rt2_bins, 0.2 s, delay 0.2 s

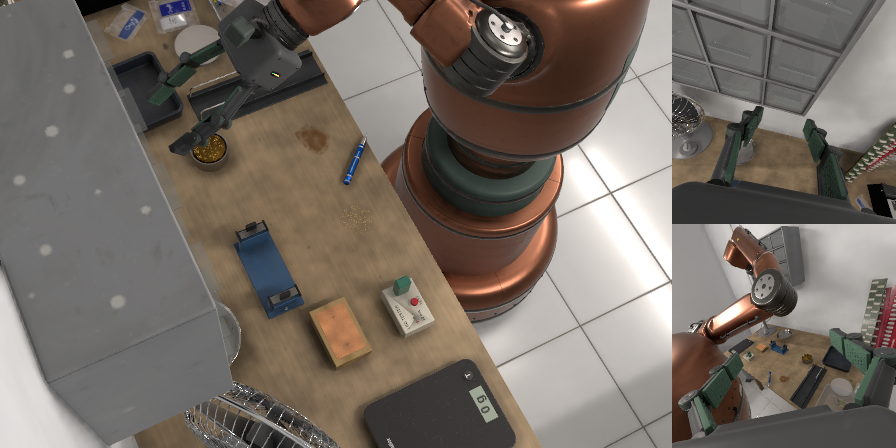R 425 -72 482, 3 97 -23, 100 -3 3, 138. L 442 561 513, 58 58 -57, 71 -71 0, 72. Camera 96 1083 1514, 9 -41 -91, -95 -32 5

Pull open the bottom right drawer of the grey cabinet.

0 128 128 128 128 128 128 0 132 133 127 128 129 128 122
